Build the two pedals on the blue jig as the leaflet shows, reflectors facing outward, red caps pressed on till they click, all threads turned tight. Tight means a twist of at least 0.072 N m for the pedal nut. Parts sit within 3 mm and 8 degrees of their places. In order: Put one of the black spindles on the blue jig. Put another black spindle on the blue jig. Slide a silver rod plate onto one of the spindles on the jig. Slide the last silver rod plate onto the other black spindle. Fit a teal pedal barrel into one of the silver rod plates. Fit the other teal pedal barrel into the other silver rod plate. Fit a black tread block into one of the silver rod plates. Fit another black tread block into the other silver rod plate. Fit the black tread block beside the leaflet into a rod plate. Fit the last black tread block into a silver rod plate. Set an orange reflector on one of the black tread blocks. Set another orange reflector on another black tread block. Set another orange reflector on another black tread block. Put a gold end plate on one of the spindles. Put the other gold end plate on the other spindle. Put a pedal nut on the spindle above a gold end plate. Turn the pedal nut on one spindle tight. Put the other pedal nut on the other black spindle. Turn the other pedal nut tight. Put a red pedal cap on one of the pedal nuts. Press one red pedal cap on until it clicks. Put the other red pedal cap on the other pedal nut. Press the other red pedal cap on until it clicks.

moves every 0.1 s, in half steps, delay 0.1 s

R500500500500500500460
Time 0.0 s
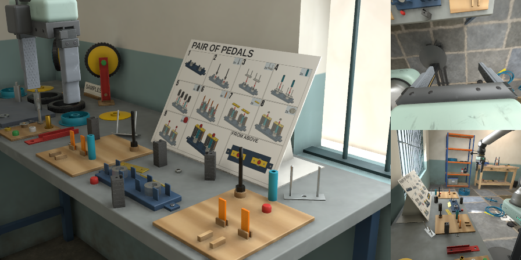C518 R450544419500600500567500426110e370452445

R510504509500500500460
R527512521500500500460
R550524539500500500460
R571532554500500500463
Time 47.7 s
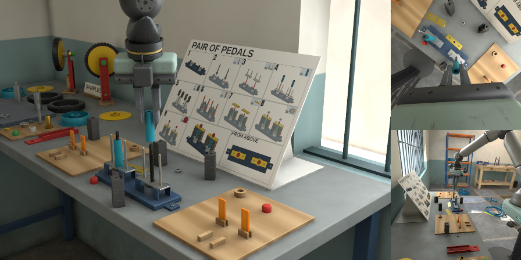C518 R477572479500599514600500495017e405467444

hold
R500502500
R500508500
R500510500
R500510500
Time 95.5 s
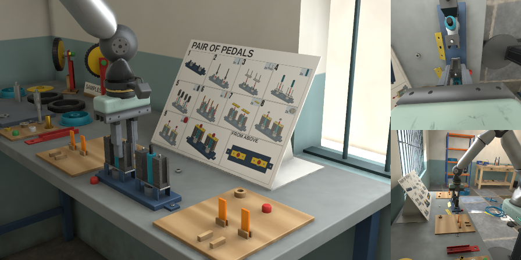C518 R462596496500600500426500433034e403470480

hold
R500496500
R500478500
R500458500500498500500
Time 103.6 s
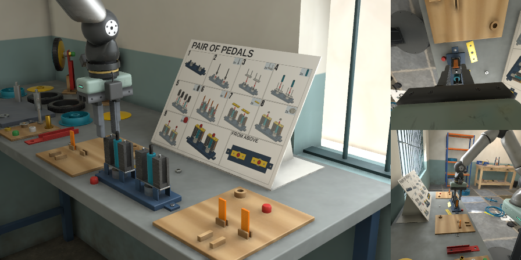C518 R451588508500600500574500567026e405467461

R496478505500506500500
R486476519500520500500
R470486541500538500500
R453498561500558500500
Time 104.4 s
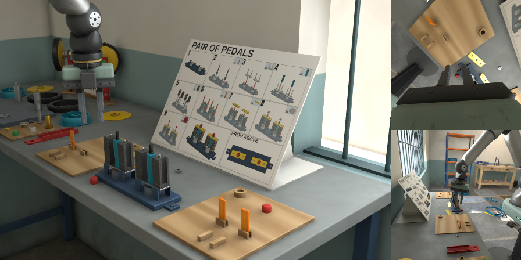C518 R437586527500600500600500500026e396465478

R442524576500592500500
R448524570500582500500
R456524559500564500500
R465522543500544500500
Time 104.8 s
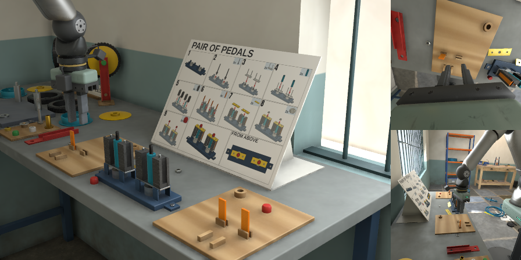C518 R425592543500600500580499439026e391467492

R476518528502528501500
R489510515502514501500
R496504505
hold
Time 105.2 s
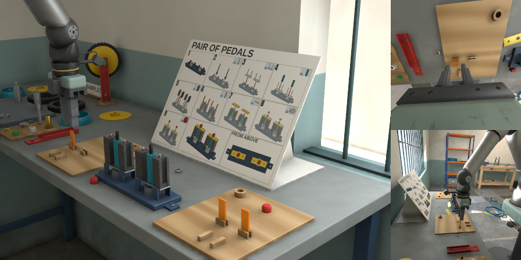C518 R420595548500600500567500426026e390469496

R501500498500500500500
hold
R500506500500500500506
R500516500
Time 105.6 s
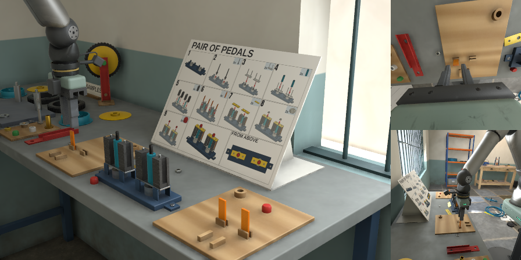C518 R420595548500600500567500426027e390469496

R500522500
R500520500
R500514500
hold
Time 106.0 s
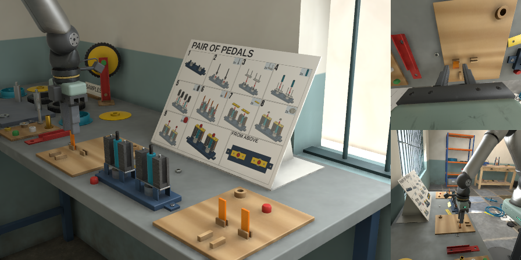C518 R420600548500600500567500426032e391471498

hold
hold
R500500500500500500468
hold
hold
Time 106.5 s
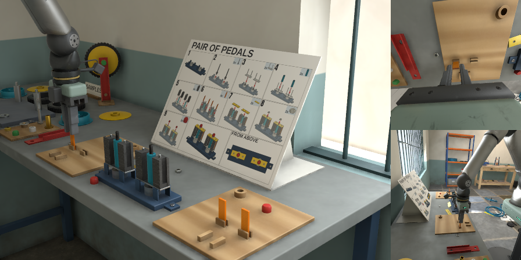C518 R420600548500600500567500426015e391471498

hold
R500490500
R500472500500502500500
R507458490500510500500
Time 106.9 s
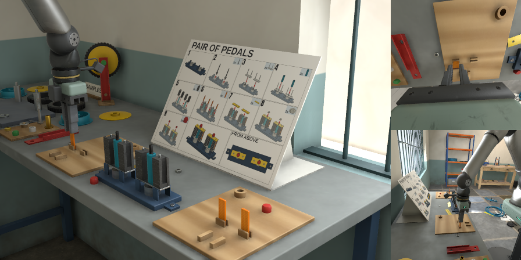C518 R420597548500600500566500425015e390470497

R522452471500520500500
R539448451500534500500
R552444437500550500500
R559444427500562500500
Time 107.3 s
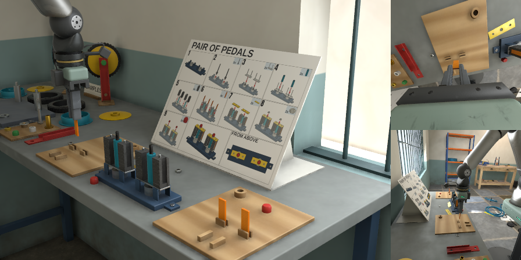C518 R428585538500600500544500410015e387463488

R560446423500568500500
R563450421499570502500
R565454420499572502500
R564460418498574499500
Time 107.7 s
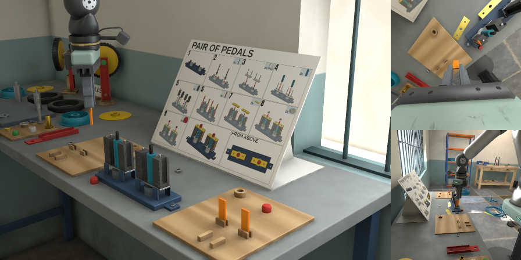C518 R442574521499600500491500400015e384459480

R564464418498572499500
R566474418500568500500
R566486418500560500500
R556504430500548500500
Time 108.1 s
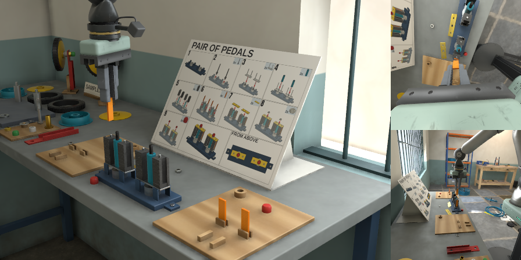C518 R457568502499600500442500418015e387459476

R542522448500536500500
R527532467499526497500
R513530485499516497500
R504520495500508500500
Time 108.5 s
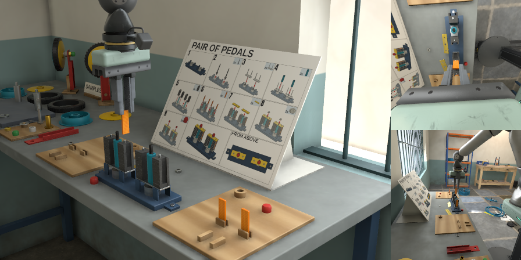C518 R464574494500600500426500432015e392462476

hold
hold
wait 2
R500502500
R499504502
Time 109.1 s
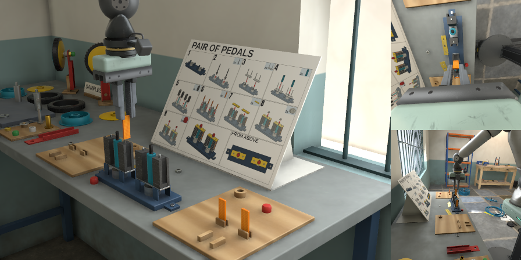C518 R464575494500600500426500433015e393462477

R499508502
R499510502e508502496
R500510500
R501510498
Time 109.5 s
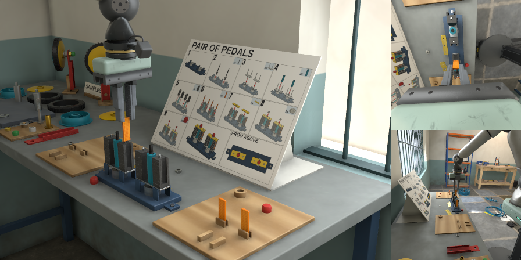C518 R464576494500600500426500433015e394463476

R500510500
R500508500
R500508500
hold
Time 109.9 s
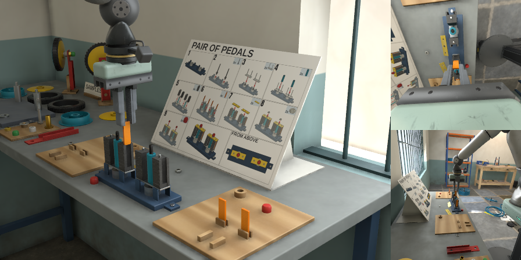C518 R464578494500600500426500433015e395464477

R500502500
hold
hold
hold
R500510500
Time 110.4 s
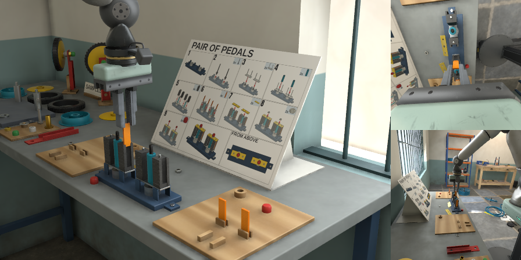C518 R464579494500600500426500433015e395464477

R500522500
R500526500
R500524500
R500524500
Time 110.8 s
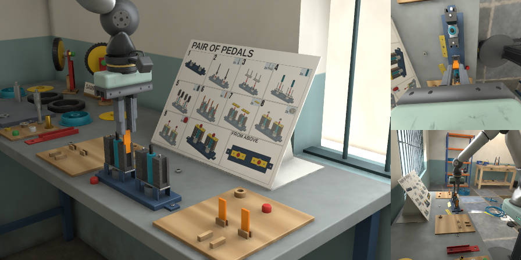C518 R464584495500600500426500433015e398465478

R500524500
R500518500
R500512500
hold
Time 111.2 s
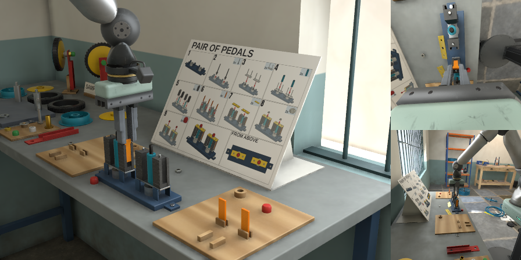C518 R464588494500600500426500433015e400467479

hold
hold
R500500500500500500511
hold
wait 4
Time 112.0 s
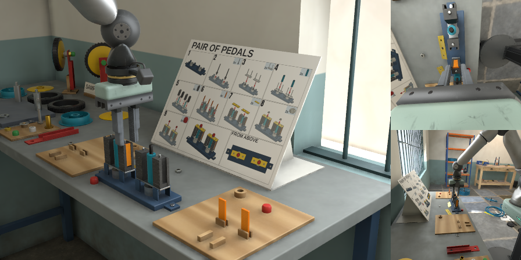C518 R464588494500600500426500433026e400467479

R500488500500498500500
R503470499500494500500
R512458487500484500500
R531458468500470500500
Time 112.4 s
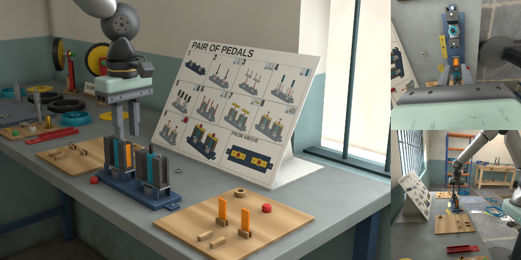C518 R465583493500600500430500429026e398465477

R550468449500454500500
R568486432500440500500
R578504420498428499500
R581518419500420500500
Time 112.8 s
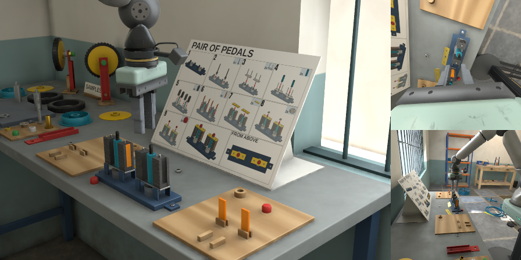C518 R479579479500600500468500405026e406468469

R580526421500416500500
R581532419500416500500
R578534422501420498500
R575538423501426498500
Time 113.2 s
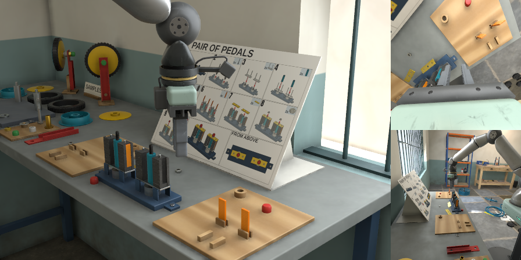C518 R497586461499600500530500405026e420480456

R566536431501436498500
R556534444499452497500
R540528460499468497500
R525522474500480500500
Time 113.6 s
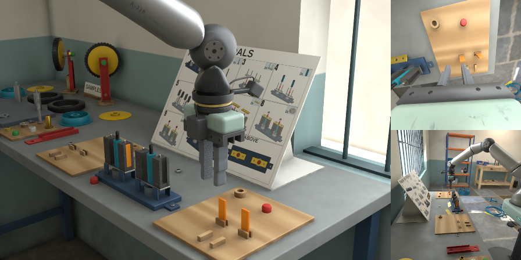C518 R509593449500600500564500423026e429492447

R513512485500490500500
R506504496
hold
hold
R499512502500500500506
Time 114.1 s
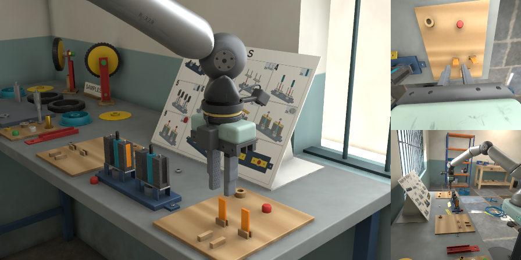C518 R511595447500600500567500426026e431495446

R499524502
R500524500
R500516500
R500510500
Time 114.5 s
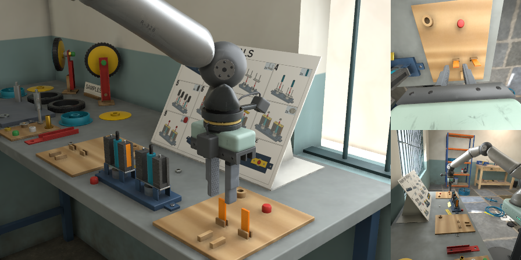C518 R511599447500600500567500426032e432497446

hold
hold
hold
R500500500500500500468
hold
